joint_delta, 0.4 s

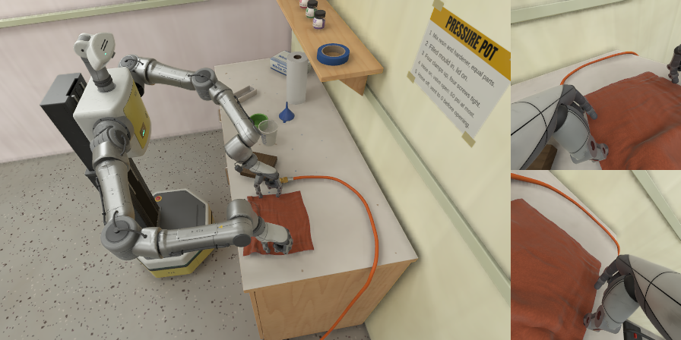R joints 29 83 -26 80 -109 55 -170, 631 -596 24, -1 -14 -99, 99 -12 1, 31, tips 13 18 134, 16 84 136, 7 47 80, -11 44 72. L joints 100 -6 -86 45 -111 49 -92, 632 -364 23, -2 -38 -93, -100 5 0, 32, tips 13 -17 134, 16 -84 135, 7 -47 80, -11 -44 72. Torso joints 679. Camera 572 -1055 984, 1 65 -76, 99 -10 -7

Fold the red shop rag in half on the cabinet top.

R498499499500499497501499t500500500i500499500m500500499r500500499 L499500498501498499503500t500500500i500499500m500500500r500500500
